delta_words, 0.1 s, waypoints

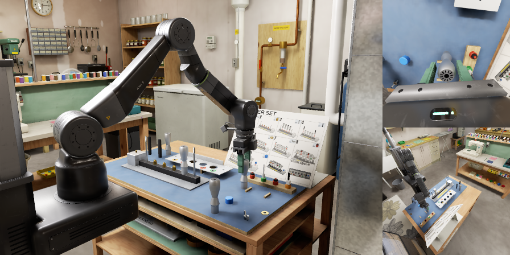R 193 428 1160, 0 100 0, 53 0 85, 48. Base. Camera 524, 0 22 97, 100 2 0

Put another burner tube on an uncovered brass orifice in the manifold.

R right 0 cw 1 close 17 B500500500
